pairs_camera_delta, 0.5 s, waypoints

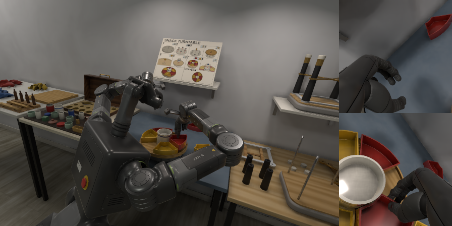R 49 132 1030, -9 95 30, -10 -30 95, 0, tips 15 39 123, 23 51 125, 6 52 124, -10 43 56, -22 42 51. L -83 -41 1180, -9 93 37, -50 28 -82, 30, tips 15 -24 124, 24 -69 125, 7 -69 125, -10 -40 66, -21 -39 60. Base. Camera 594, 8 -93 -37

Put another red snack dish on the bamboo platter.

R: position x=-1 y=+20 z=+7 thumb thumb_x=+7 thumb_y=+42 thumb_z=-26 index index_x=-6 index_y=-22 index_z=-12 middle middle_x=-1 middle_y=-18 middle_z=-11 ring ring_x=+0 ring_y=+0 ring_z=+0 little little_x=+1 little_y=-1 little_z=+0 | L: position x=+0 y=+0 z=-1 grip=-1 thumb thumb_x=+0 thumb_y=+0 thumb_z=+0 index index_x=+0 index_y=+0 index_z=+0 middle middle_x=+0 middle_y=+0 middle_z=+0 ring ring_x=+0 ring_y=+0 ring_z=+0 little little_x=+0 little_y=+0 little_z=+0 | base forward=+0 left=+0 turn_left=+0.0
